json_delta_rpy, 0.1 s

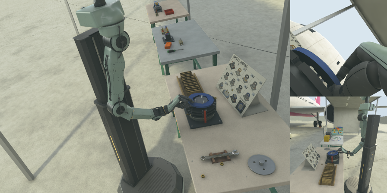R 302 317 151, 80 51 -31, 11 39 92, 2, tips 24 40 150, 22 67 150, 8 54 75, -13 52 68. Base. Camera 1037 -761 1156, -61 56 -56, 75 63 -19

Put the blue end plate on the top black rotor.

{"arm": {"position": {"x": -0.6, "y": -2.0, "z": 0.3}}}
